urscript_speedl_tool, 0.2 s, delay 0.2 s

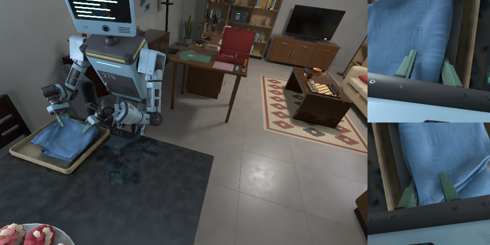R -633 760 905, 46 76 -46, -30 -35 -89, 42. L -492 762 866, -63 77 -9, 30 35 89, 47. Base. Camera 1610, 6 60 80, 100 -10 0

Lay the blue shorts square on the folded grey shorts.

speedl(in_tool([0.007, -0.022, -0.022, 0.01, 0.00, 0.01]), a=5) # right
rq_move(61) # right
speedl(in_tool([0.011, 0.020, -0.025, 0.03, 0.01, 0.01]), a=5) # left
rq_move(59) # left
set_base([0.000, 0.000, 0.00])
